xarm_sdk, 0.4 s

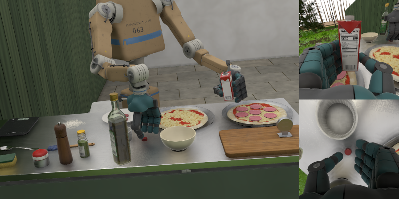R 580 -477 45, 0 0 -100, -35 94 0, 36, tips 0 -32 180, 43 29 183, 14 29 183, -14 29 183, -43 29 183. L 718 -27 116, 52 -85 -7, -85 -50 -14, 41, tips 0 38 180, 43 -29 183, 14 -29 183, -14 -29 183, -43 -29 183. Camera 1755 -1454 741, -71 62 -34, 68 73 -10
right.set_servo_cartesian([579.7, -476.8, 45.2, -179.9, 0.0, -159.6])
right.set_gripper_position(195)
right.move_thumb(0.0, -32.2, 179.9)
right.move_index(42.7, 29.4, 183.1)
right.move_middle(14.2, 29.4, 183.1)
right.move_ring(-14.2, 29.4, 183.1)
right.move_little(-42.7, 29.4, 183.1)
left.set_servo_cartesian([717.9, -27.3, 115.6, -116.1, -81.2, -122.9])
left.set_gripper_position(224)
left.move_thumb(0.0, 37.6, 179.6)
left.move_index(42.7, -29.4, 183.4)
left.move_middle(14.2, -29.4, 183.4)
left.move_ring(-14.2, -29.4, 183.4)
left.move_little(-42.7, -29.4, 183.4)

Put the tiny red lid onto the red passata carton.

right.set_servo_cartesian([578.9, -477.4, 39.2, -179.8, 0.0, -159.6])
right.move_thumb(0.0, -32.9, 180.3)
right.move_index(42.7, 29.0, 183.0)
right.move_middle(14.2, 29.0, 183.0)
right.move_ring(-14.2, 29.0, 183.0)
right.move_little(-42.7, 29.0, 183.0)
left.set_servo_cartesian([717.9, -27.3, 116.3, -115.7, -81.3, -123.4])
left.set_gripper_position(142)
left.move_thumb(0.0, 26.9, 177.3)
left.move_index(42.7, -23.7, 182.0)
left.move_middle(14.2, -23.7, 182.0)
left.move_ring(-14.2, -23.7, 182.0)
left.move_little(-42.7, -23.7, 182.0)
